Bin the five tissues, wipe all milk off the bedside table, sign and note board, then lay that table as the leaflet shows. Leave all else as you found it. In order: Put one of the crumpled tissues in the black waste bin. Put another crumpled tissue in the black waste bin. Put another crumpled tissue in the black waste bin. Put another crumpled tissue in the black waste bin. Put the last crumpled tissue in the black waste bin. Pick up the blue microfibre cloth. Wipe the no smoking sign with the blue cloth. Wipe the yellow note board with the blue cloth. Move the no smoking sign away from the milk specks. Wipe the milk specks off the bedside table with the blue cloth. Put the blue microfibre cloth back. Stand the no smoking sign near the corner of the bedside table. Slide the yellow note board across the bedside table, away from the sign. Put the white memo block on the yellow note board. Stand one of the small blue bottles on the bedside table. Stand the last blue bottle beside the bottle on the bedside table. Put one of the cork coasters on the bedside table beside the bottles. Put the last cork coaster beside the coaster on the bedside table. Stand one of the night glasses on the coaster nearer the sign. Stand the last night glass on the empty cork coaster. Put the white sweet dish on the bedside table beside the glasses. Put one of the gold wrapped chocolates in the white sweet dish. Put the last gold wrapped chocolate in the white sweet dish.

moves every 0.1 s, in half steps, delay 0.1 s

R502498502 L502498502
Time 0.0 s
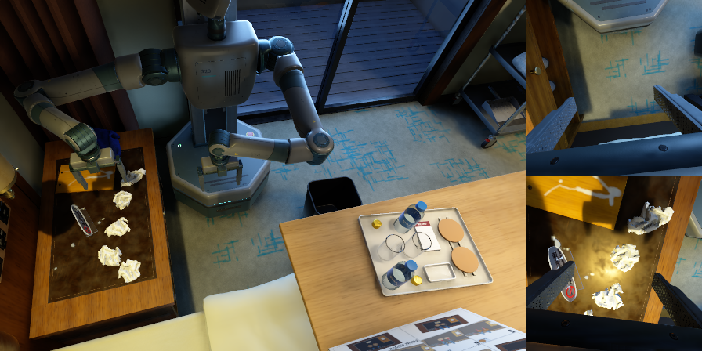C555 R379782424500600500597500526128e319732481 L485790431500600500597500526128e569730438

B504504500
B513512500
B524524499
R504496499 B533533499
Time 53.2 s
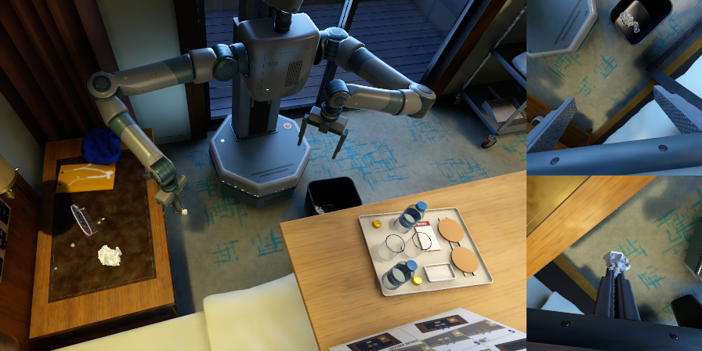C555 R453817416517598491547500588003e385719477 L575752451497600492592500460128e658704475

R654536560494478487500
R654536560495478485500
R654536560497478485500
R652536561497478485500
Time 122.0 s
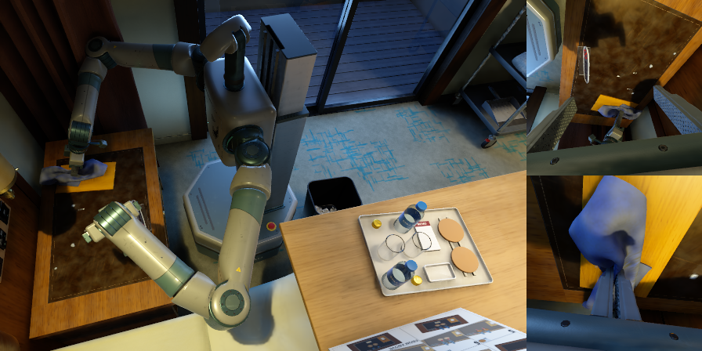C555 R335813454462592492520500402004e365726540 L406750369467586538425500433127e498715301

R547512512
hold
hold
hold
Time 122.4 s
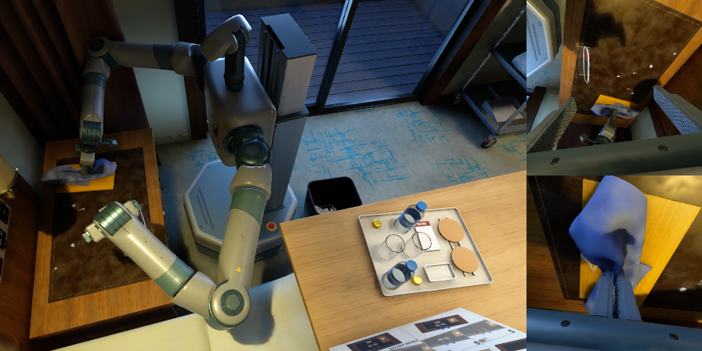C555 R340813454462592492520500402004e365727541 L406750369467586538425500433127e498715301

hold
R511512504
R541512509501500496500
R576510516501500494500
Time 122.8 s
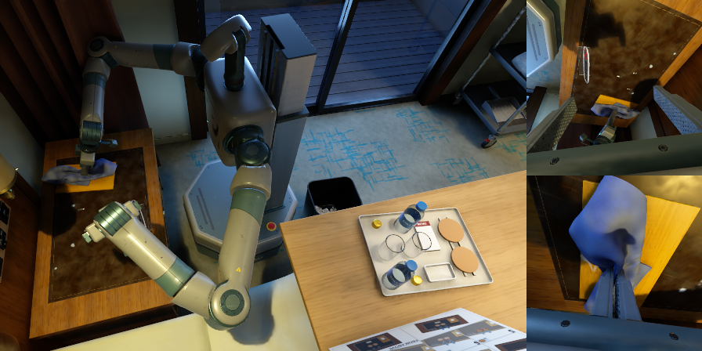C555 R342813455462592492520500402004e365727541 L406750369467586538425500433127e498715301

R600510522
R606510523
R606510523
R599508524503500496500
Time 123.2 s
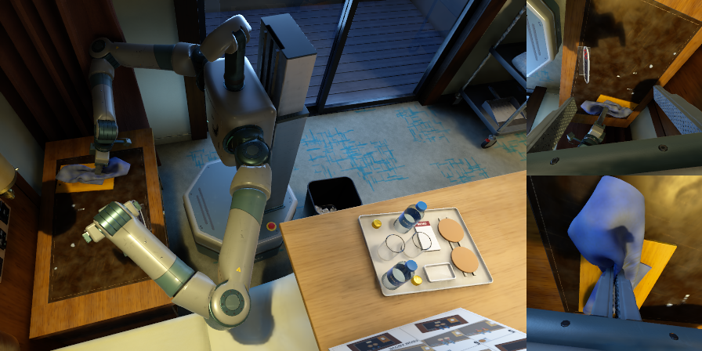C555 R358813457463593492520499402004e366730543 L406750369467586538425500433127e498715301

R571510537
R528510550
R477510541
R436510519
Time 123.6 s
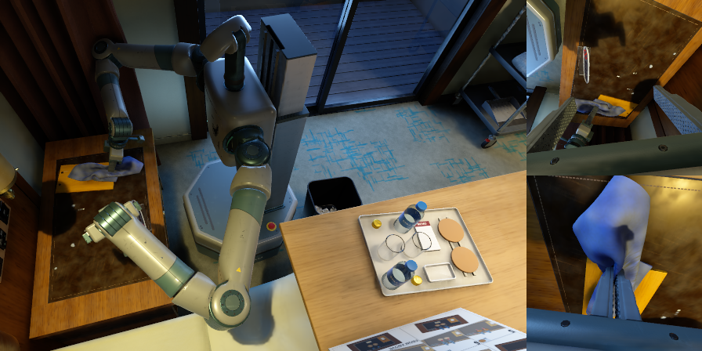C555 R366813462464593492520499402004e368732548 L406750369467586538425500433127e498715301

R409510498
R396512490
R395512487
R395510487
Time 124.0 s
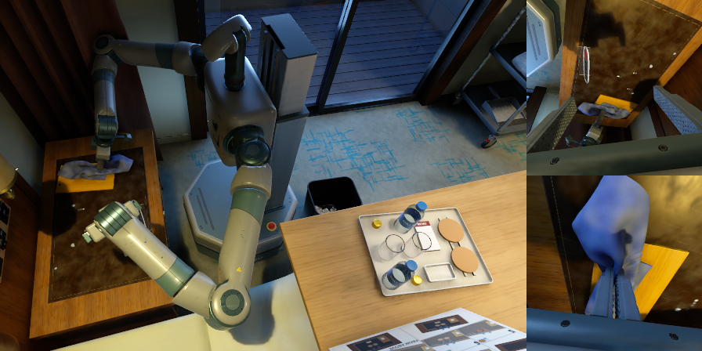C555 R350813462465593493520500402004e368730549 L406750369467586538425500433127e498715301

R395510487
R395512487
R397510486
R397510486
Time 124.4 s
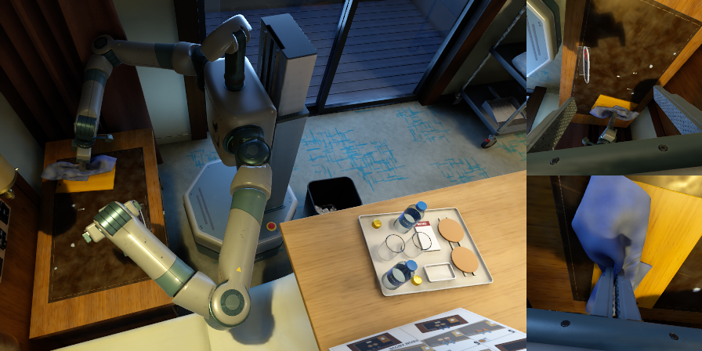C555 R333813459465594493520500402004e367729546 L406750369467586538425500433127e498715301

R397512488
R402512491
R424510515
R458510539
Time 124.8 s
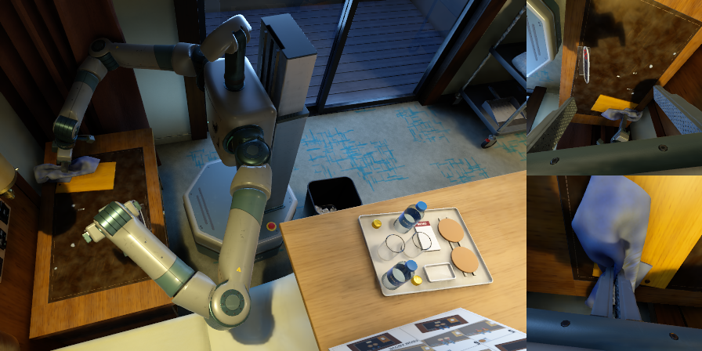C555 R317813458465594493520500402004e366729541 L406750369467586538425500433127e498715301

R510512548
R558510539
R590510530
R603510524
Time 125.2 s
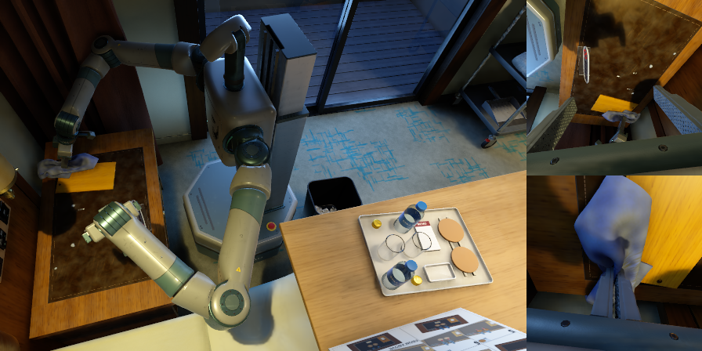C555 R320813463463593492520500402004e367729547 L406750369467586538425500433127e498715301

R606510521
R606510521
R606510521
R606510521
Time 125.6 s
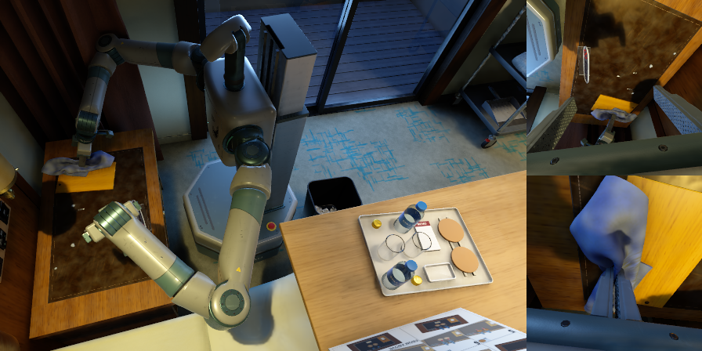C555 R339813466463593492520500402004e370732554 L406750369467586538425500433127e498715301

R606510521
R606510521
R606510523
R600510522
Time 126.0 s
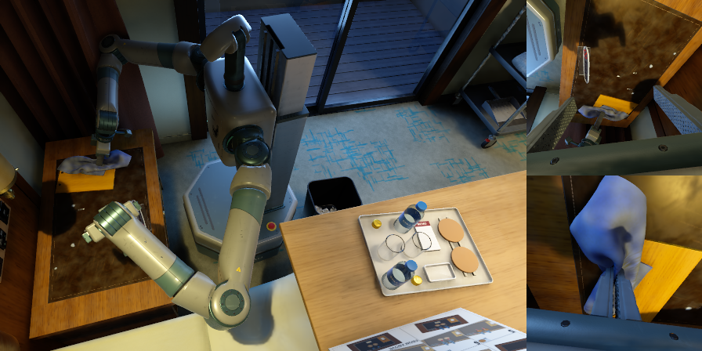C555 R357813468463593492520500402004e371735557 L406750369467586538425500433127e498715301

R572510517
hold
hold
R508508503
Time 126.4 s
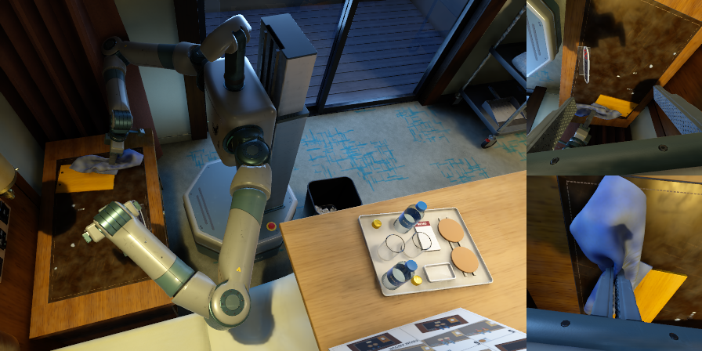C555 R365813470464593492520500402004e372737557 L406750369467586538425500433127e498715301

hold
hold
R502480502
R501456504
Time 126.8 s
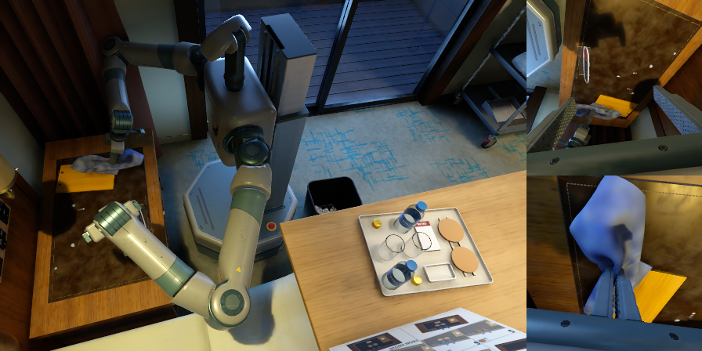C555 R366813470464593493520500402004e372737557 L406751369467586538425500433127e498715301

R500422502
R497400495500498502500
R480408462496484509500e485450481
R461434422493470517500e481462460
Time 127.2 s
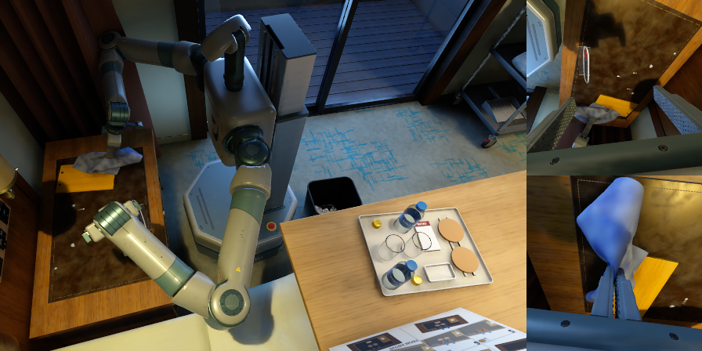C555 R365799468463593491523500403004e370729557 L406750369467586538425500433127e498715301

R443470386490458525500
R436494367487450530500
R434506358482446531500
R434512356478444531500e495526459
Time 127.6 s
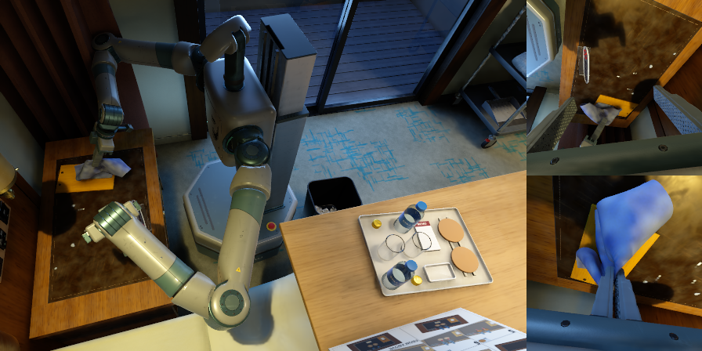C555 R354796448454585475548500412004e367729547 L406750369467586538425500433127e498715301

R442524370477448528500
R452540390480456523500
R472564430485470516500
R488582465
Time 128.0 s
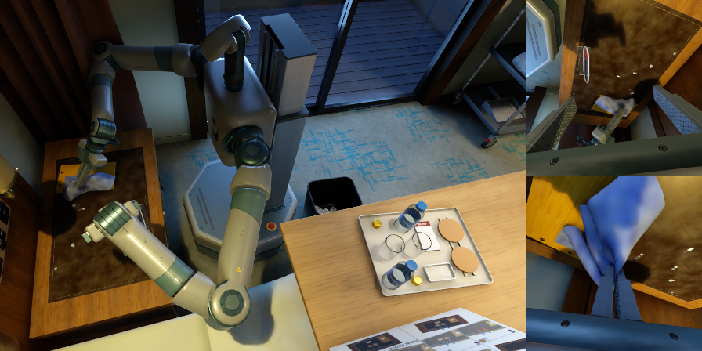C555 R344802428453575454569499428004e367735542 L406750369467586538425500433127e498715301

R497584491e513556494
R502570500
R502542502
hold
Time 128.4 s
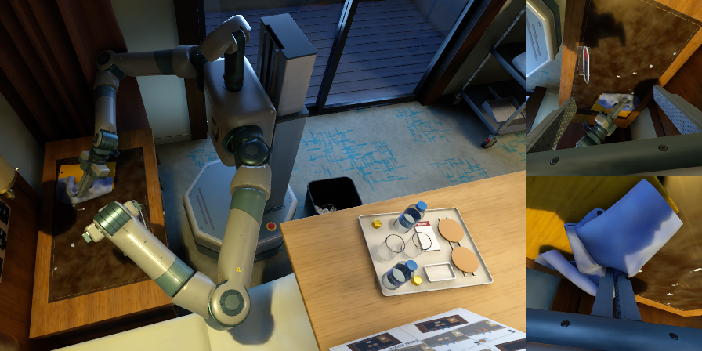C555 R344814427452574452571499429004e369743541 L406750369467586538425500433127e498715301

hold
hold
hold
R502504502
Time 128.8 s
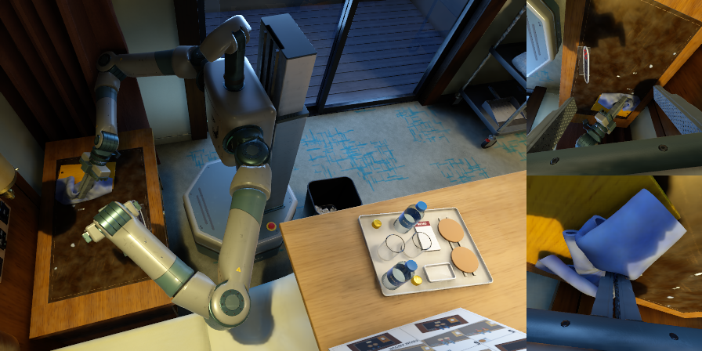C555 R344815427452573452571499429004e369744541 L406750369467586538425500433127e498715301

R502506502
R508508491
R521510461
R537510429502500500500
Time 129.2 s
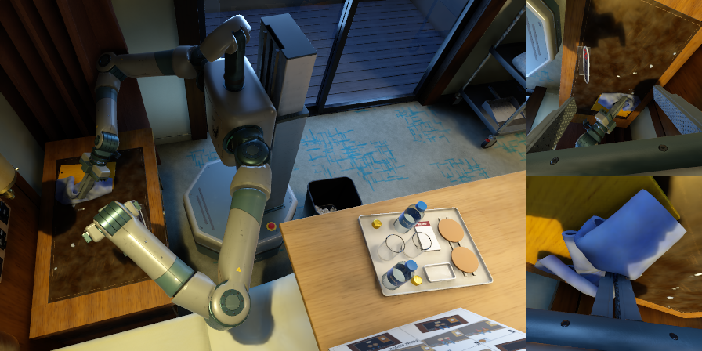C555 R344815426452573452571500429004e369744541 L406750369467586538425500433127e498715301

R549510405
R543510406
R513510427
R482510462
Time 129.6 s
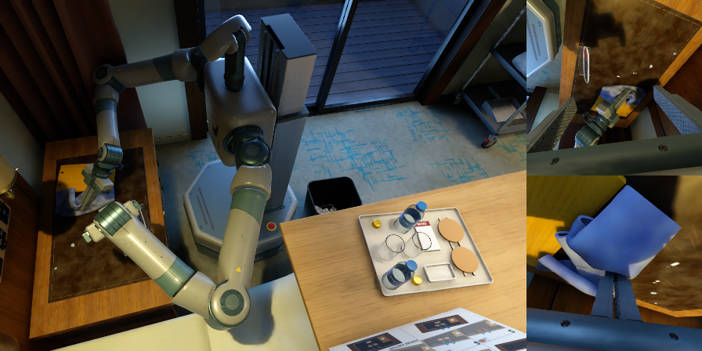C555 R350815411451573452570501429004e368748527 L406750369467586538425500433127e498715301

R466510508
R462510544
R463510569
R466510577
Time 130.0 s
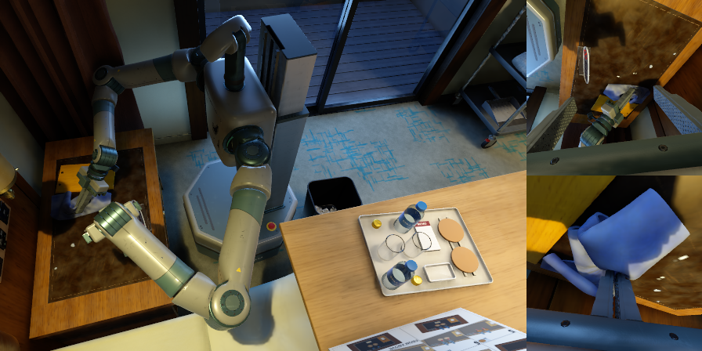C555 R344815413452573451571500429004e368748529 L406751369467586538425500433127e498715301

R468510580
R465510571502500498500
R457512547
R459512515
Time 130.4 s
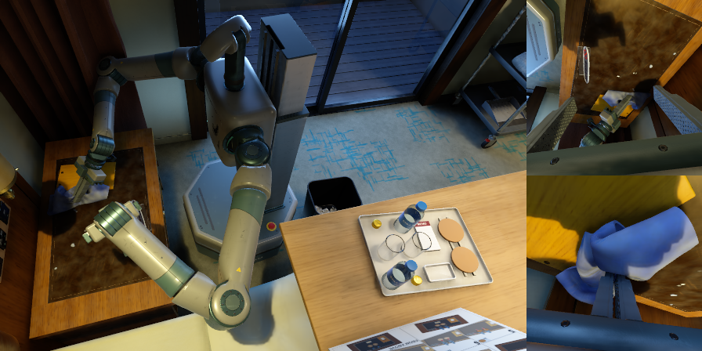C555 R340815423452573451571500430004e369747538 L406750369467586538425500433127e498715301

R480512478
R503512450
R524512431
R534512423
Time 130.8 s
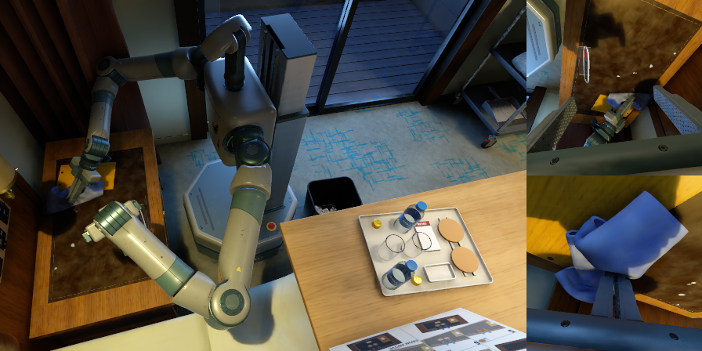C555 R336815420451573452571501429004e369746536 L406750369467586538425500433127e498715301

R538512421
R538512423
R542512424
R544512424
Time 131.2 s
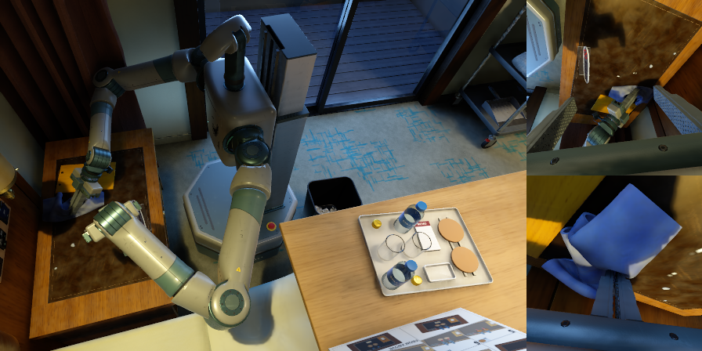C555 R342815405451573452571501429004e369750521 L406750369467586538425500433127e498715301

R544512424
R548512437
R559510476
R572510517
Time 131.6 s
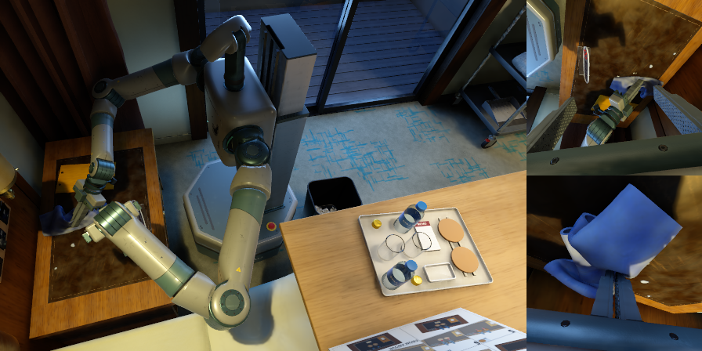C555 R348815394451573452571501429004e370753510 L406751369467586538425500433127e498715301

R579510545
R582512555
R581512557
R574512552
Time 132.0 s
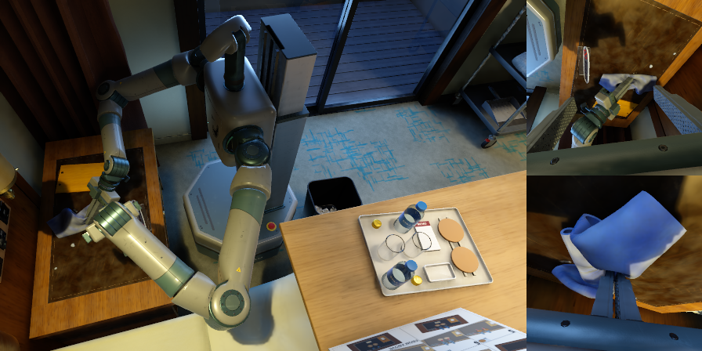C555 R362815401451572451571500429004e372758515 L406750369467586538425500433127e498715301

R550512537
R526512523
hold
hold
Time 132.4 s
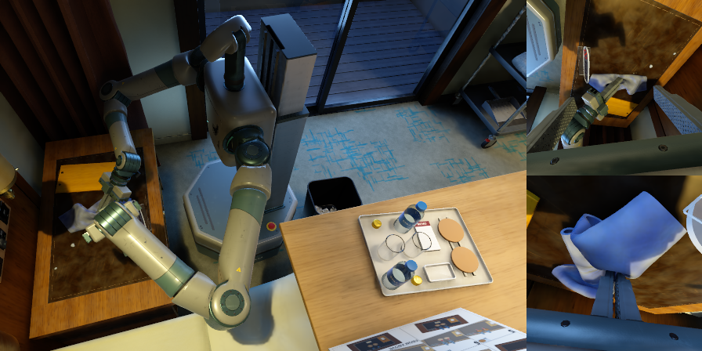C555 R367815405451572451571500429004e373760518 L406750369467586538425500433127e498715301

hold
Re498496498
R520512516
R545510534503500494500
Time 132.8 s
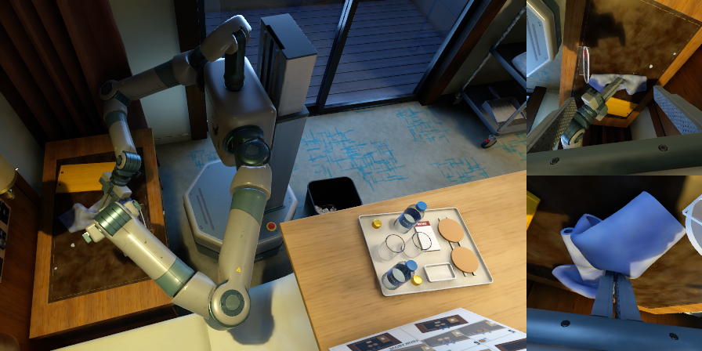C555 R368815405451572451571500429004e373760518 L406750369467586538425500433127e498715301

R561510531
R560510503
R534512471
R492512452
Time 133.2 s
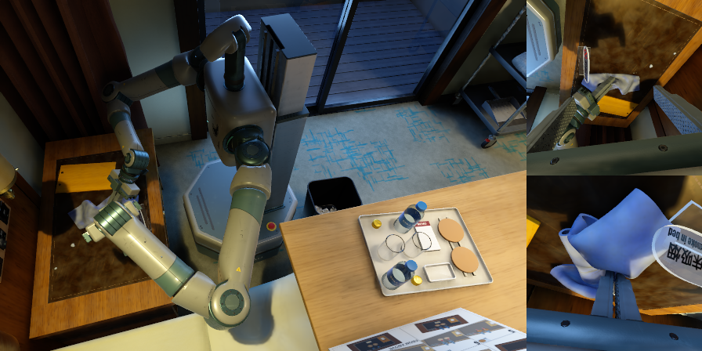C555 R376815406452573452571500429004e375763516 L406750369467586538425500433127e498715301

R455512447
R432512447
R424512450
R422512450
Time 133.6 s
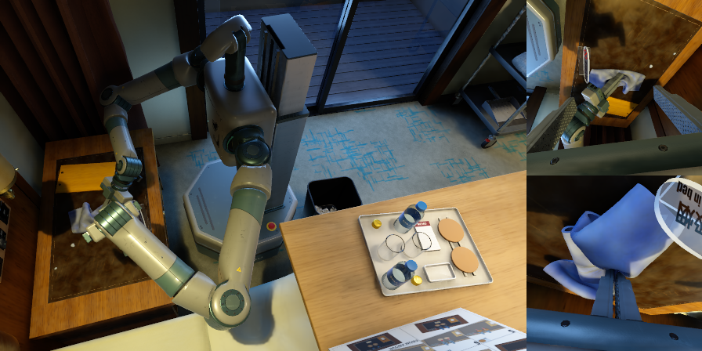C555 R367815397453574452571500429004e374761511 L406750369467586538425500433127e498715301

R420512449
R420512449
R429512455
R442512463
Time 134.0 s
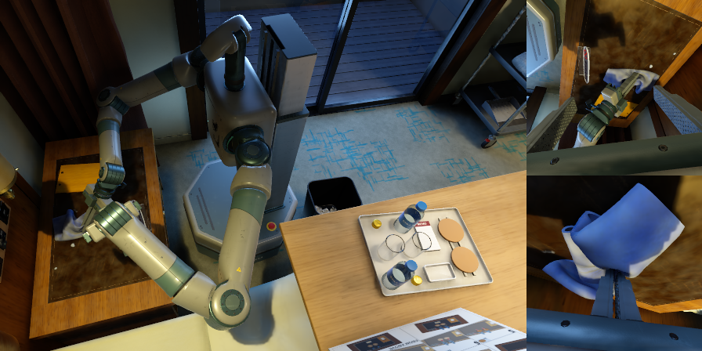C555 R354815389453574452571500430004e373758505 L406750369467586538425500433127e498715301

R455512457
R461512436
R464512414
R467512399
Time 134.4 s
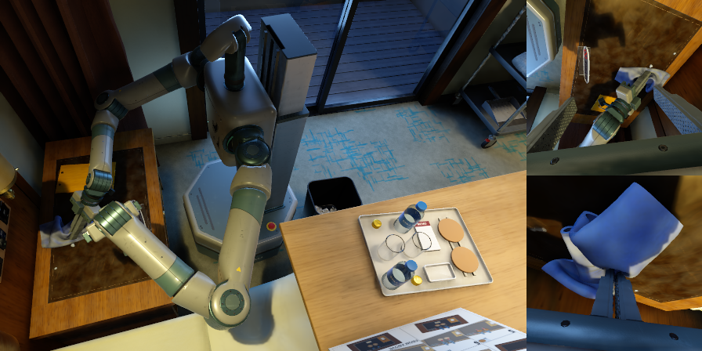C555 R346815379452574452571500429004e374757496 L406750369467586538425500433127e498715301

R468512395
R468512397
R468512397
R468512397
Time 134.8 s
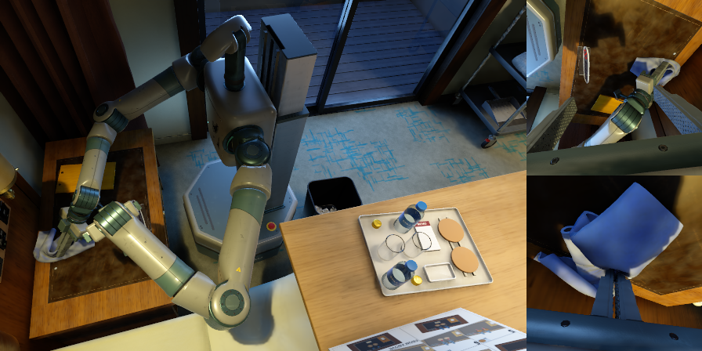C555 R341815364452574452571500429004e378755482 L406750369467586538425500433127e497715301

R483512410
R509512437
R532510481
R542510536
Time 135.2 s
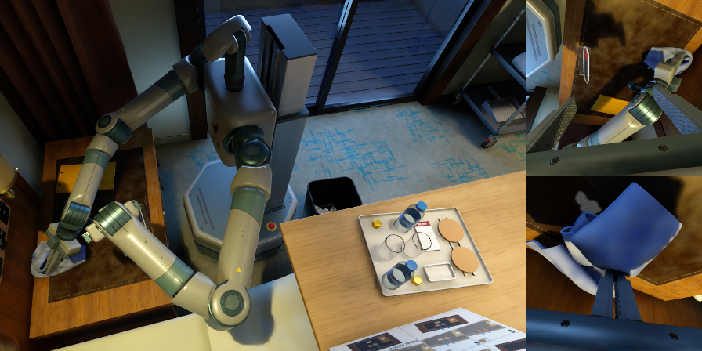C555 R339815350452574452571500429004e386753465 L406750369467586538425500433127e497715301

R543510579
R540510605
R539510611
R539510613
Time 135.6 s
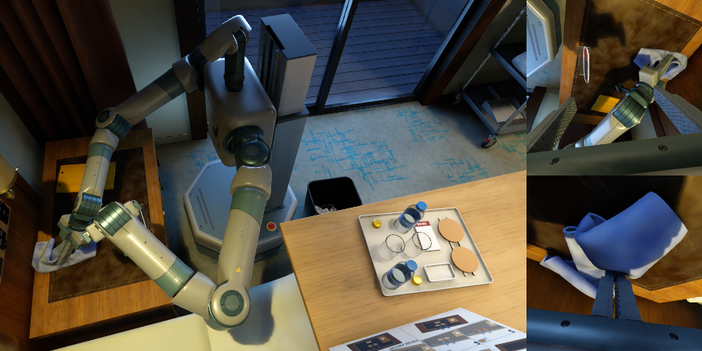C555 R346815363452573451571499430004e380758481 L406750369467586538425500433127e498715301

R539510613
R539510613
R532510593
R520510560
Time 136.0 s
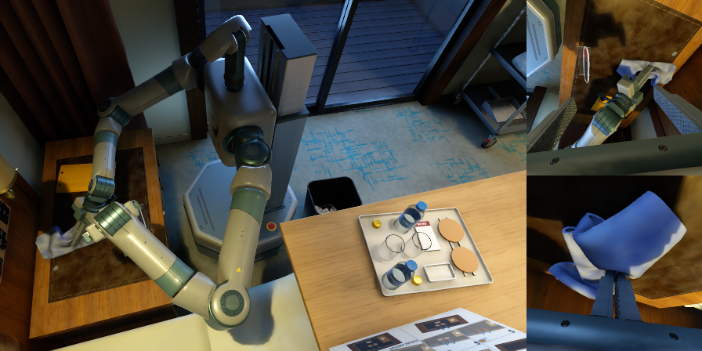C555 R353815380452573451571499430004e376762498 L406750369467586538425500433127e498715301

R509512528
hold
hold
hold
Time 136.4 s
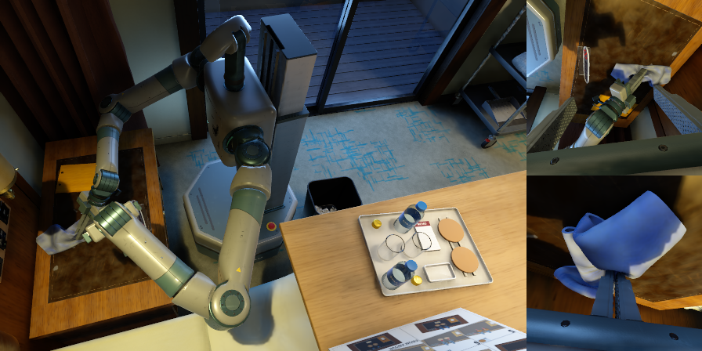C555 R354815383452573451571499430004e376762500 L406750369467586538425500433127e498715301

R501480504
R501456506
R501416506
R498392514502502498500e474444497
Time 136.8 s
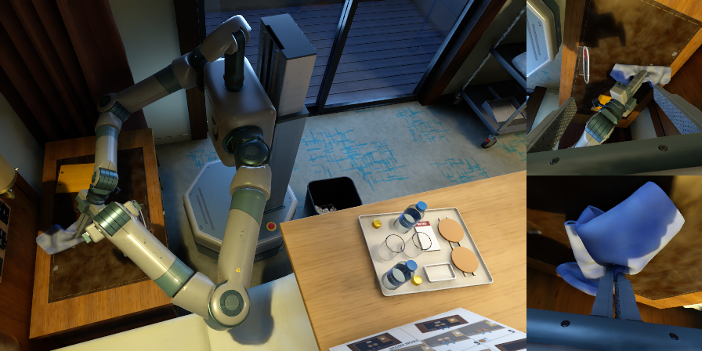C555 R354809384453574452571499429004e375760500 L406751369467586538425500433127e498715301

R486404546505512497500e471442515
R472436587505524495500
R464484626507536493500
R460518647508542491500e494510582
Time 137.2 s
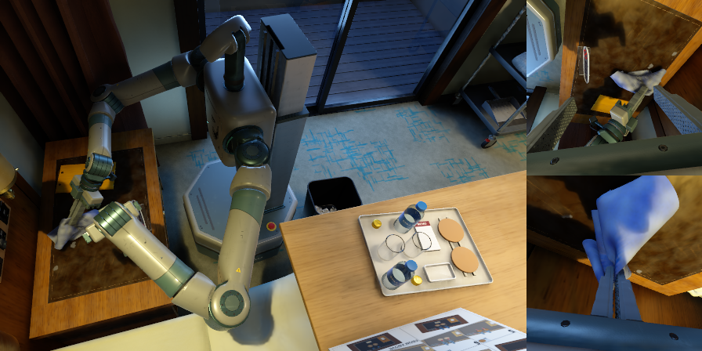C555 R350797395450576459562499422004e370752506 L406750369467586538425500433127e498715301

R462532660508546489500e497512587
R465528664508548489500
R470516667508548487500
R476504668508548487500
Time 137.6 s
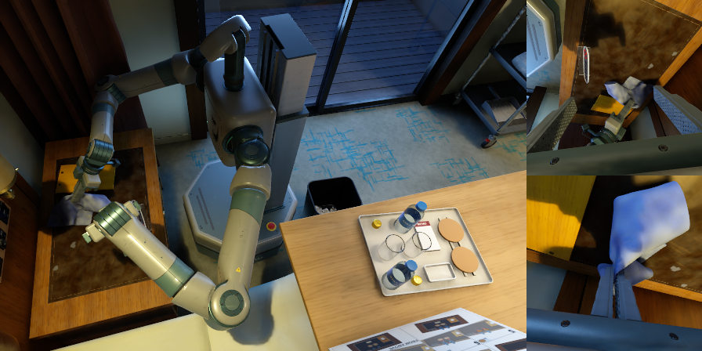C555 R345801423447581477539500408004e371755523 L406751369467586538425500433127e498715301

R482490669506550487500e504492592
R488478669506550487500e504484592
R495464668504550487500e504474592
R500452662504550487500e504466592
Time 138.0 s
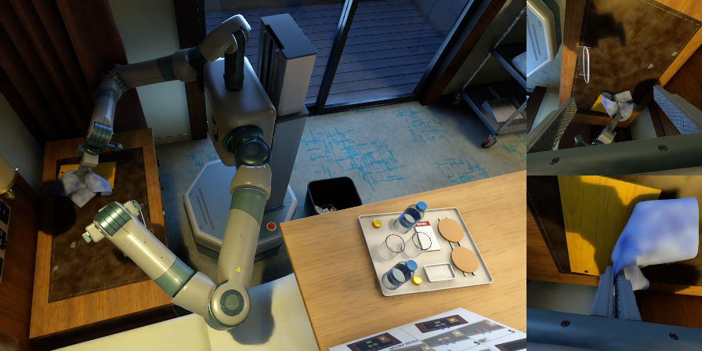C555 R343798452449586494511500401004e372753539 L406750369467586538425500433127e498715301

R507438658502548486500e496426591
R510426648502548486500e490386594
R514420637500544486500e492364590
R515420621500540488500e501370586
